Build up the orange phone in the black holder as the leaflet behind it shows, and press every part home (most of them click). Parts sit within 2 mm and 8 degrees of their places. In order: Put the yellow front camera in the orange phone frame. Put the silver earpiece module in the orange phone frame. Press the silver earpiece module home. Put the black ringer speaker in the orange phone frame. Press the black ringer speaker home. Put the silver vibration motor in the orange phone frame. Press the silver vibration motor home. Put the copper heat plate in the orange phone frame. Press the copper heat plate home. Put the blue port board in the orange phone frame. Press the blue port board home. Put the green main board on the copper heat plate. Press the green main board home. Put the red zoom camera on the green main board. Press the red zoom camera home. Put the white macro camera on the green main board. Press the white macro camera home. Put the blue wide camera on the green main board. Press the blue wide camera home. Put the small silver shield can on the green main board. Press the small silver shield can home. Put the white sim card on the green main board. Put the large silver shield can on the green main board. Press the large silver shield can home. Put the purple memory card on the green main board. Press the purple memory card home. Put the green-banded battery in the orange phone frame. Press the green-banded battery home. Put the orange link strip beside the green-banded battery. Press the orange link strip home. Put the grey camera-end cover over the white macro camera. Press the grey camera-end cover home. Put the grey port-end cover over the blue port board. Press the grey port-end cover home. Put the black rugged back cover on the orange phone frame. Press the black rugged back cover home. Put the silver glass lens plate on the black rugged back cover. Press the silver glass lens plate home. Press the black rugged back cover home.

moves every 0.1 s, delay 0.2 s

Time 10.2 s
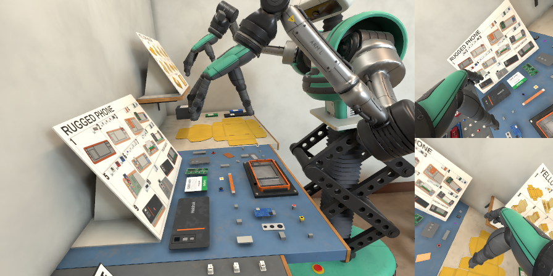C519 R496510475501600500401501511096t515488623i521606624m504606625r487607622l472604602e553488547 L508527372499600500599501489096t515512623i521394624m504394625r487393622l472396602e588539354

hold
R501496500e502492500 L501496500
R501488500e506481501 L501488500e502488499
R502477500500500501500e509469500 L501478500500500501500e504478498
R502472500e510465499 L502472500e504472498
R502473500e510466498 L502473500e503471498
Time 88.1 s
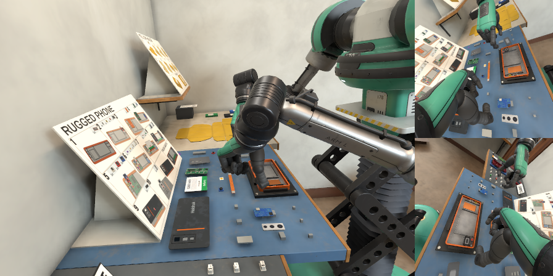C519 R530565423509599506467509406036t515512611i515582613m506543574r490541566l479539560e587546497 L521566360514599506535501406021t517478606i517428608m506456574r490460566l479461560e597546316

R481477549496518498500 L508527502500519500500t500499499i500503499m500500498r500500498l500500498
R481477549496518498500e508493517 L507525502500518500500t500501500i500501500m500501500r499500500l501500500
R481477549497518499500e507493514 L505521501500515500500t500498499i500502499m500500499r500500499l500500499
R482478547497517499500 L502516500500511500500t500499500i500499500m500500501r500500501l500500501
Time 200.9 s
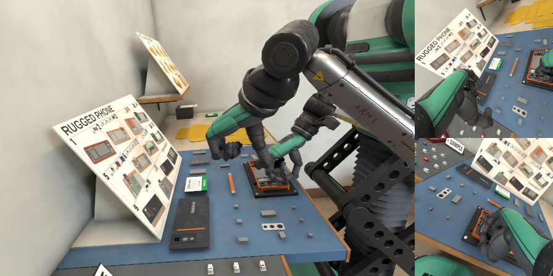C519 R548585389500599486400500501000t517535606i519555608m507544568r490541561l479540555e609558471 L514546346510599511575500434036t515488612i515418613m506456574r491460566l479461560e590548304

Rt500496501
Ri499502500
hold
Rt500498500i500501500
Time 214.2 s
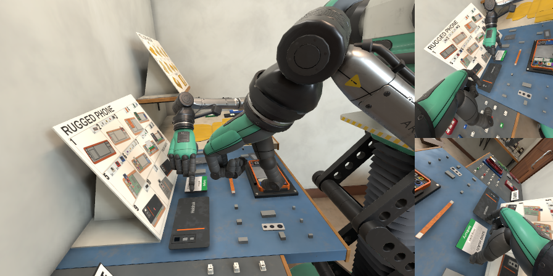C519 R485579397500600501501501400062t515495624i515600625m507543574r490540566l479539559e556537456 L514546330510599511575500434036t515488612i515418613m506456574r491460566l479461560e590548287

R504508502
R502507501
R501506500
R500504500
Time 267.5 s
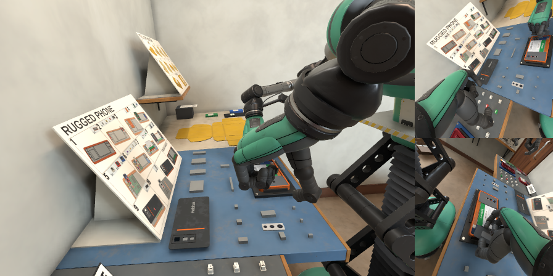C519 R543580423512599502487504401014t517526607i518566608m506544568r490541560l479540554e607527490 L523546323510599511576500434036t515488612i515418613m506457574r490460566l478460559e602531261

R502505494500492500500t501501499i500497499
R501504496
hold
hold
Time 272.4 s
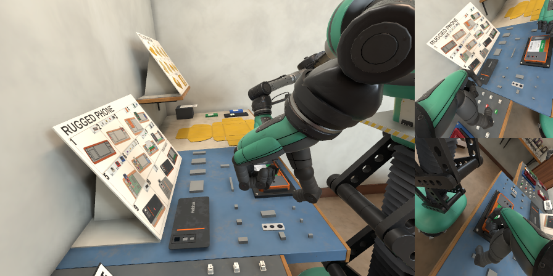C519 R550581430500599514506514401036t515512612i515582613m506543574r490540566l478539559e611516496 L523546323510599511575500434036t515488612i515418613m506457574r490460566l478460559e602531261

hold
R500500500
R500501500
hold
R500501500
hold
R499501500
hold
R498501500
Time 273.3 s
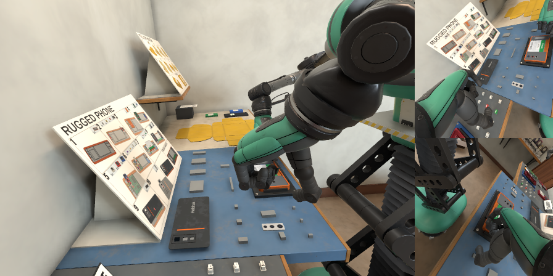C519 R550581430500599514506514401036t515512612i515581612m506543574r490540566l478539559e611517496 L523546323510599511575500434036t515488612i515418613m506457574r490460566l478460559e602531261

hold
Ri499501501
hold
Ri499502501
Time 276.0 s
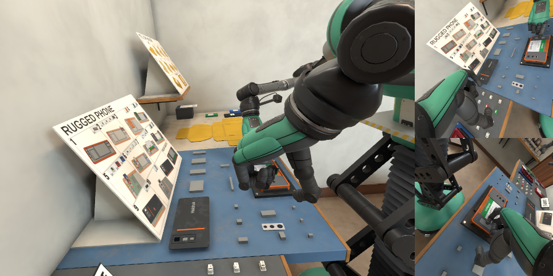C519 R540580429500599514507514401036t515512612i515582612m506543574r490540566l478539559e604525491 L523546323510599511575500434036t515488612i515418613m507457574r490460566l478460559e602531261

R500507500
R501508500
R501508501i499501502
R501508502
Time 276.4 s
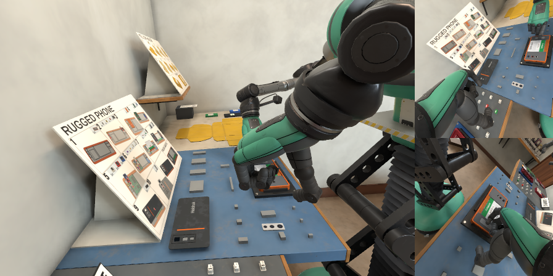C519 R540582429499599514506514401035t515512612i516581611m506543574r490540566l478539559e604526491 L523546322510599511576500434036t515488612i515418613m506457574r490460566l478460559e602531261

R500508502
R500509503i499504504
hold
Ri499505505
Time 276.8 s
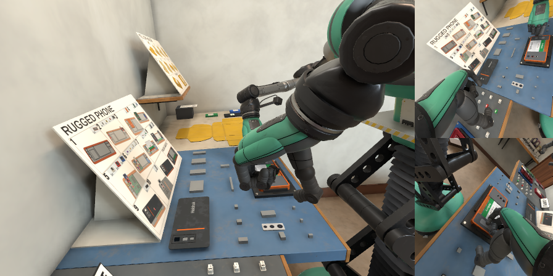C519 R540582428499599513507513401035t515512612i515579610m506543574r490540566l478539559e605526491 L523546322510599511576500434036t515488612i515418613m507457574r490460566l478460559e602531261

R500509503i499506505
Ri499507505
Ri499508505
Ri499509505
R500507504503501500500 L498500502t500503504i500497504
R499496504503504499500i498510505 L494504506499497500500t500506510i500492513
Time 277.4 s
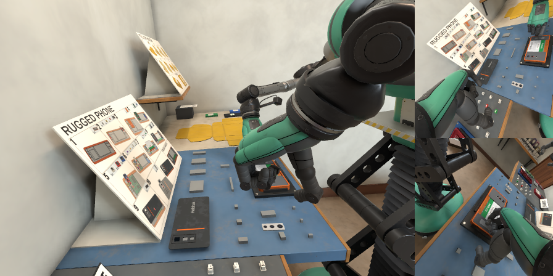C519 R540582428499599512507512401034t515512612i516579611m506543574r490540566l478539559e605526491 L523546322510599511575500434036t515488612i515418613m506457574r490460566l478460559e602531261

R497484503502508498500i498510504 L488508511499494501500t501512512i500490512
R491475500500513498500 L482513517499491501500t499513508i500490506
R485470498498517498500i500498498 L479517522498488502500t501510503i500492501
R482471498497519497500i501494497 L475521527497485502500t501506501i500494500
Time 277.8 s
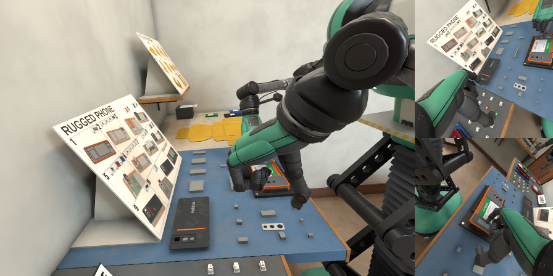C519 R539576429503599513497513401039t515512612i514589616m506543574r490540566l478539559e604524492 L518549326509599511580500440054t515500624i515406626m506457574r490460566l478460559e599533264

R480473498496520497500i501494497 L471524532497483503500t500503500
R479475498496520498500 L468526534497483503500
R479475498496520498500 L468526534496482503500
R479475498496519498500 L468526534496482503500
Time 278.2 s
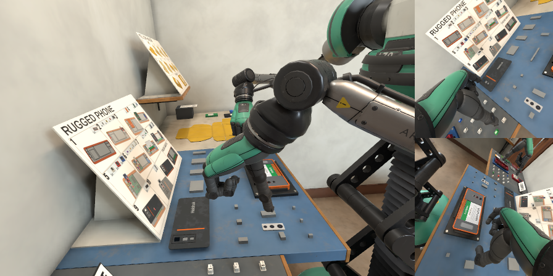C519 R531565428509599506470509405036t515512612i515582613m506543574r490540566l478539559e601524491 L506559338505600509591499459063t515506625i515400626m506457574r490460566l478460559e589540275

R479475498496519499500 L468526534496482502500
R479475498495520499500 L470524531496483502500
R479475498495520500500 L474522528496485502500
R479475498495519500500 L480519522497488502500
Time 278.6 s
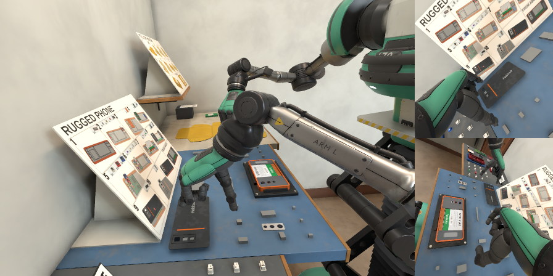C519 R522555426512599498445505417036t515512612i515582613m506543574r490540566l478539559e598524490 L493569350502600504598499482063t515506625i515400626m506457574r490460566l478460559e579545292

R482477497496517500500 L485517516498491502500
R489485498498511500500 L491515509499493501500
R496494499499505500500 L496513505499494501500
L499508501
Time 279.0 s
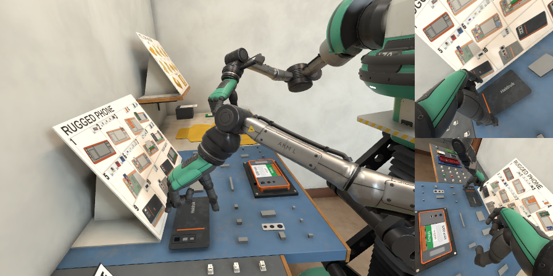C519 R515546425511599490427501431036t515512612i515582613m506543574r490540566l478539559e594524489 L486576357500600501600500496063t515506624i515400626m506457574r490460566l478460559e575546302

hold
L500500499500500500500
hold
L500500500
L500504503
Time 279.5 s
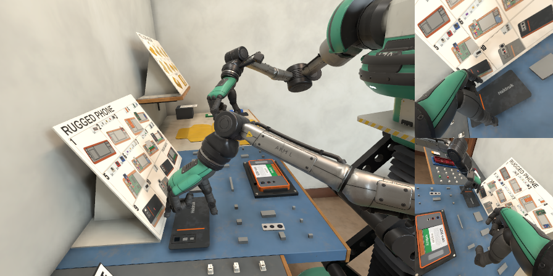C519 R515546425511599489427501432036t515512612i515582613m506543574r490540566l478539559e594524489 L485578357500600500600500499063t515506624i515400626m506457574r490460566l478460559e575547303

L501509505500499500500
L501511504
L501510503
L500507502
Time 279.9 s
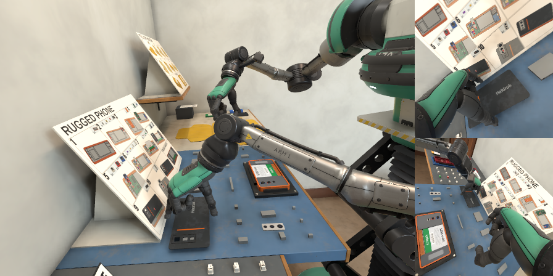C519 R515546425511599489427501432036t515512612i515582613m506543574r490540566l478539559e594524489 L485581359500600500600500500063t515506624i515400626m506457574r490460566l478460559e575547304

L500506501
hold
hold
hold
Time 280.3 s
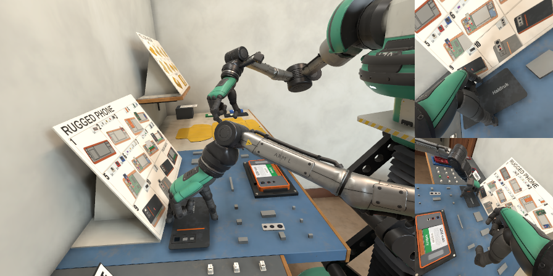C519 R515546425511599489427501432036t515512612i515582613m506543574r490540566l478539559e594524489 L485584359500600500600500500063t515506624i515400626m506457574r490460566l478460559e576548305

hold
hold
hold
L501499499
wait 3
L500500500500500499500
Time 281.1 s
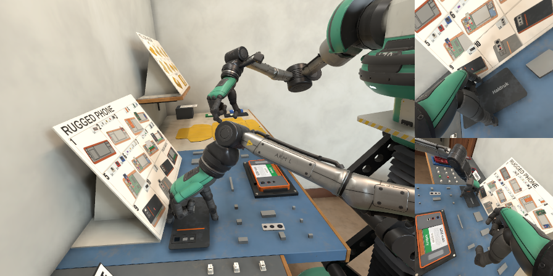C519 R515546425511599489427501432036t515512612i515582613m506543574r490540566l478539559e594524489 L486584359500600500600500500063t515506624i515400626m506457574r490460566l478460559e576548305

L499500500501499499500
L499500500
hold
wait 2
Lt500495500i500503500
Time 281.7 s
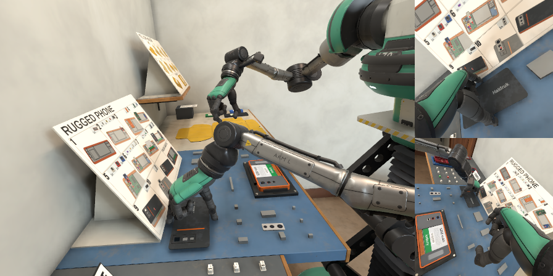C519 R515546425511599489427501432036t515512612i515582613m506543574r490540566l478539559e594524489 L485584359500600501600500501063t515506624i515400626m506457574r490460566l478460559e576548305

Lt500490500i500509500
Lt500495500i500507500
Lt500496500m500500499r500499499
Lt500492501i500506501m500500497r500500497l501500497
Li500505501
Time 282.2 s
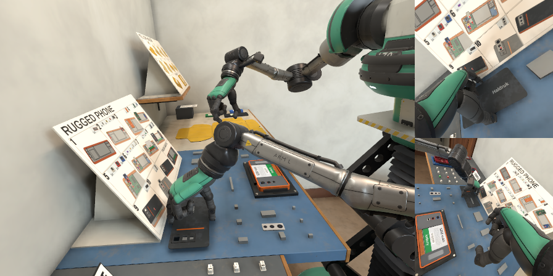C519 R515546425511599489427501432036t515512612i515582613m506543574r490540566l478539559e594524489 L485584359500600501600500501054t515501624i515406626m506457574r490460566l478460559e576548305

L500498500t500490501i500508501m500500497r500500497
L500496500t500492500i500509501m500500497r500500497l501500498
L500493500m500500497r500500497l500500498
L500491500m500500497r500500497l500500498
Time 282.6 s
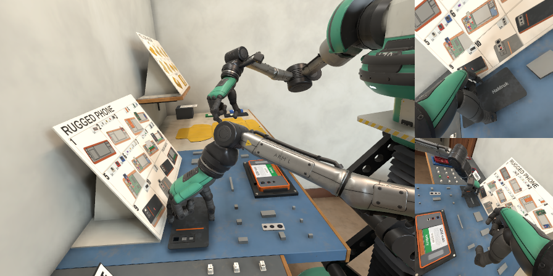C519 R515546425511599489427501432036t515512612i515582613m506543574r490540566l478539559e594524489 L485583359500600501600500501052t515498625i515406626m507457570r490460562l479460556e576548305

L500489500i501509501m500500497r500500497l500500498
L500488500
L500489500m500500497r500499498l500499498
hold
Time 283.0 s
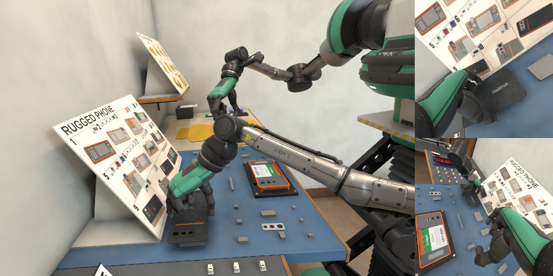C519 R515546425511599489427501432036t515512612i515582613m506543574r490540566l478539559e594524489 L485579359500600501600500501053t515499624i515406626m507457566r490460559l479460553e575547305

hold
Lt500491501m500499498r499499499l500499499
hold
L503497501
R500500500 L507492505m500499500r500498499
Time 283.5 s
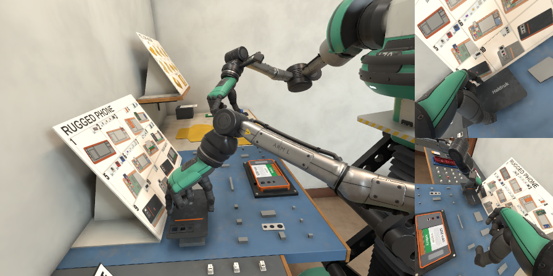C519 R515546425511599489427501432036t515512612i515582613m506543574r490540566l478539559e594524489 L485578359500600501600500501053t515499624i515407626m507456563r490459557l478459552e574547305

L515490511
L524493518
L533497525
L539498530e510507508
